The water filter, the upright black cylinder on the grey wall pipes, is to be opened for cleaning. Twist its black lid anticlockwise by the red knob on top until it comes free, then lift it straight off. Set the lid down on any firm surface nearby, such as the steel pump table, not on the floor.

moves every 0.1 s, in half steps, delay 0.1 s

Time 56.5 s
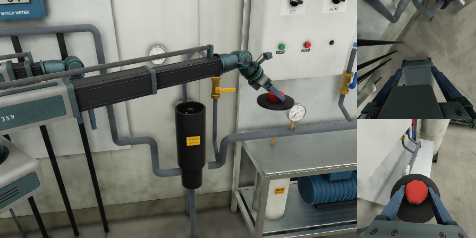C528 R596612507569569521528500404059e531568482 L401631497499600500579501438080e379568485

R520492502
hold
R496494500500500500500
hold
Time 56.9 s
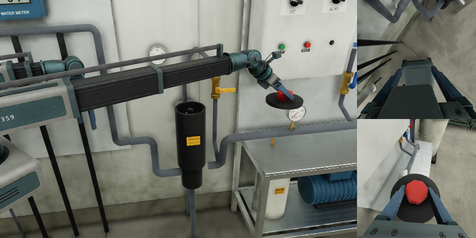C528 R603611507570569520528500404059e537568483 L401631497499600500579501438080e379568485

R497496501
R497500501 L497504501
R496510500e500514500 L497512501e501514503
R496520500e500524500 L498522499e502524501
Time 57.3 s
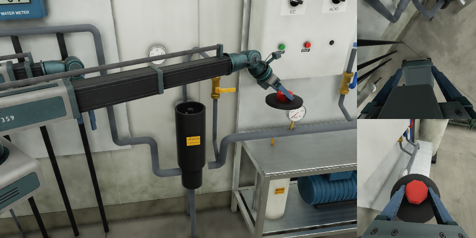C528 R602612507570569520528500404059e537568483 L401632497499600500579501438080e379568485

R498528499e500532500 L498530499e502532501
R498534499e502540501 L498538499e502540501
R498542499e503544502 L497544501e502544501
R498548499e506544501 L498552499e502544501
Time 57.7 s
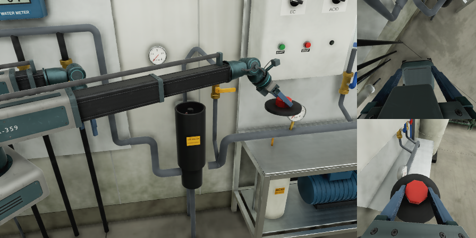C528 R602620507570569520528500404059e537575483 L401639497499600500579501438080e379575485

R498554499e508544502 L498556499e502544501
R497548501e503544502 L498554499e502544501
R497546501e502544501 L497554501e501544503
R496544500e500544500 L497554501e501544503
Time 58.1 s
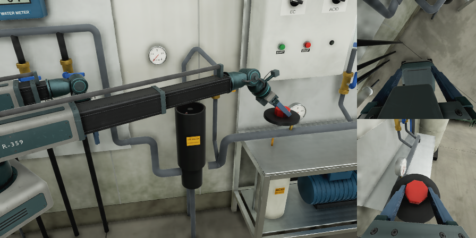C528 R602631507569570520528500404059e537585483 L401649497499600500579501438080e379585485

R498546499e502544501 L498556499e502544501
R498546499e502544501 L498556499e500544500
R498546499e502544501 L498556499e500544500
R497546501e502544501 L498556499e500544500
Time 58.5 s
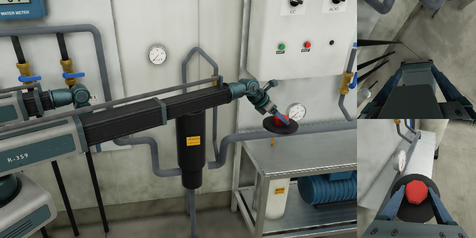C528 R602641507569570519528500404059e537595483 L401659497499600500579501438080e379595485

R497546501e502544501 L498556499e500544500
R497546501e502544501 L497556501e499544502
R498546499e500544500 L497556501e501544503
R498546499e500544500 L498556499e502544501
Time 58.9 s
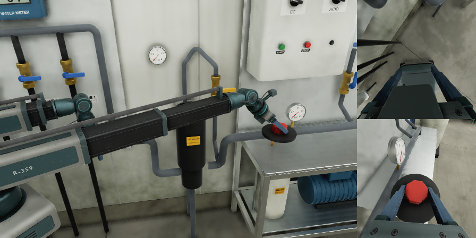C528 R602651507568570520528500404059e537605484 L401669497499600500579501438080e379605485

R497544498e500544500 L498554499e502544501
R497546498e500544500 L498556499e502544501
R497544501e502544501 L497554501e501544503
R499546502e502544501 L498554499e502544501
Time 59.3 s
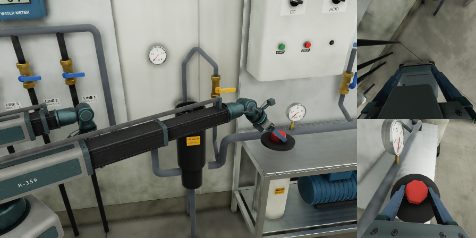C528 R602661507569570519528500404059e537615483 L401679497499600500579501438080e379615485

R497544501e502544501 L500554500e502544501
R498546499e502544501 L500554500e502544501
R498546499e502544501 L497556501e499544502
R498546499e502544501 L497554501e499544502
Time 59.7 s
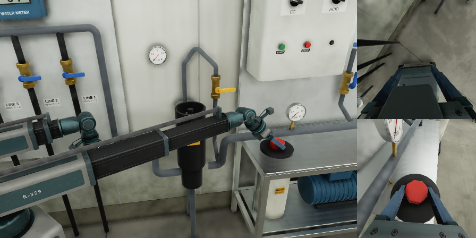C528 R602671507569570520528500404059e537625483 L401689497499600500579501438080e379625485

R498542499e500544500 L498552499e500544500
R498538499e498544499 L498546499e500544500
R497530501e496540500 L498538499e500540500
R497518501e497528501 L498524499e500528500
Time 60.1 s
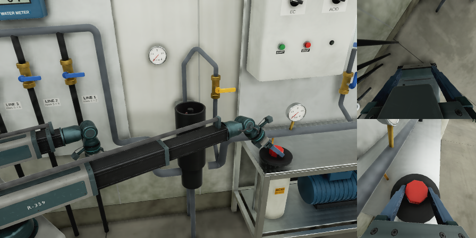C528 R602680507569569520528500404059e537635483 L401699497499600500579501438080e379635485

R497506501e500514500 L498510499e502514501
R498498499
hold
hold
hold
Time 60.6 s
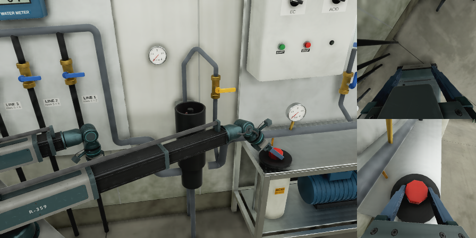C528 R602682507570569520528500404059e537639483 L401702497499600500579501438080e379639485

hold
R498496499 L500498500
L500500500
R498498499 L498502499
R497500501 L497504501
R497502501 L497504501
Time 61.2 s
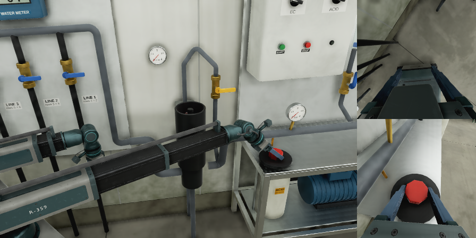C528 R602683507570569520528500404059e537639483 L401702497499600500579501438080e379639485

R497502501 L498506499
R498504499 L498506499
R498504499 L500506500
R498494499e500498500 L498496499e500498500
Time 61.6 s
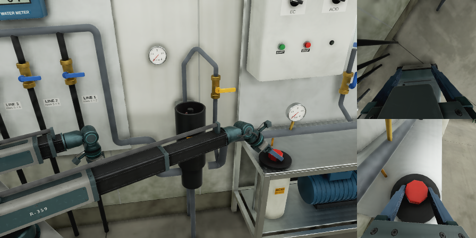C528 R602684507570569520528500404059e537641483 L401704497499600500579501438080e379641485

hold
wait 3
R497496501500500500521
hold
hold
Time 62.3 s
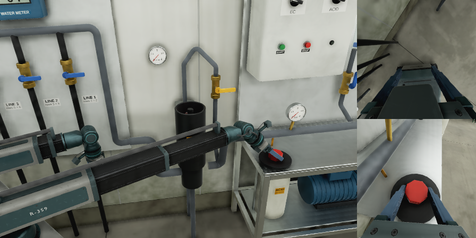C528 R602684507570569520527500404059e536641483 L401704497499600500579501438080e379641485

hold
hold
hold
R498494499
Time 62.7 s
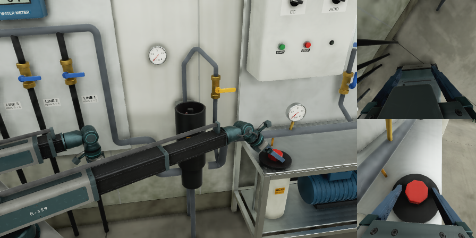C528 R602684507570569520528500404080e536641483 L401704497499600500579501438080e379641485

R486488492502500497500
R472482485502500492500
R455474478503500488500
R444470473505500484500
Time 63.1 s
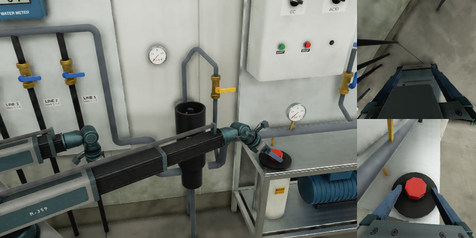C528 R598682505572566521528500404080e533641481 L401704497499600500579501438080e379641485

R440466468505500484500
R440466468505500484500
R441466469505500484500
R443466470505500484500
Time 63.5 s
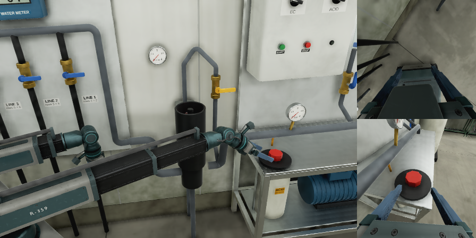C528 R586676499579556523528500404080e516641474 L401704497499600500579501438080e379641485

R452470475504500486500
R464476483503500490500
R480486490501500494500
hold
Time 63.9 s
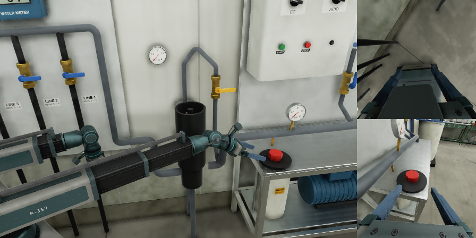C528 R577672494584549524528500404080e503641468 L401704497499600500579501438080e379641485

hold
hold
R498496499
hold
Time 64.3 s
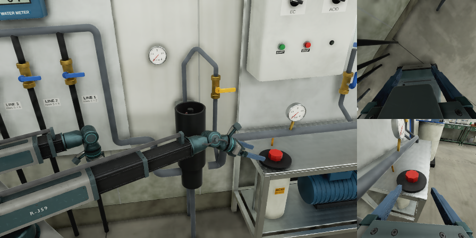C528 R576671494584548524528500404080e502641468 L401704497499600500579501438080e379641485

hold
hold
hold
hold
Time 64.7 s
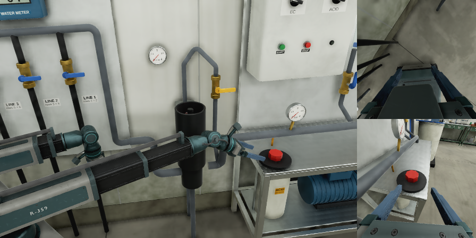C528 R576671494584548524528500404080e502641467 L401704497499600500579501438080e379641485

done
